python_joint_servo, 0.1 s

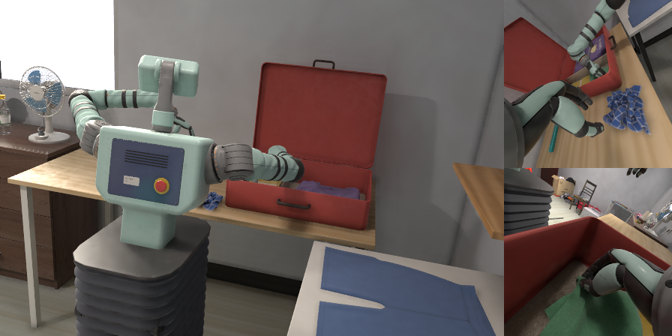R joints 72 46 -57 60 151 -105 -33, 538 -177 48, -33 0 -94, -10 99 3, 0, tips 13 37 102, 14 51 105, 3 50 105. L joints 97 70 -66 117 116 -68 30, 473 91 243, 0 0 -100, -50 87 0, 37, tips 12 -14 104, 17 -64 105, 3 -64 105. Torso joints 187. Base. Camera -1212 -583 748, 93 21 -31, 25 -97 8
right.servo_j([1.264, 0.799, -0.999, 1.048, 2.631, -1.837, -0.576])
right.gripper.move(0.000)
right.move_thumb(0.013, 0.037, 0.102)
right.move_index(0.014, 0.051, 0.105)
right.move_middle(0.003, 0.050, 0.105)
left.servo_j([1.695, 1.230, -1.148, 2.046, 2.024, -1.179, 0.519])
left.gripper.move(0.037)
left.move_thumb(0.012, -0.014, 0.104)
left.move_index(0.017, -0.064, 0.105)
left.move_middle(0.003, -0.064, 0.105)
torso.move(0.187)
base.move(0.000, 0.000, 0.000)

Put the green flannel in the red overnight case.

right.servo_j([1.274, 0.789, -1.000, 1.040, 2.601, -1.795, -0.547])
right.move_thumb(0.017, 0.058, 0.091)
right.move_index(0.016, 0.033, 0.097)
right.move_middle(0.004, 0.042, 0.101)
left.move_thumb(0.012, -0.015, 0.104)
left.move_index(0.017, -0.064, 0.106)
left.move_middle(0.003, -0.063, 0.105)
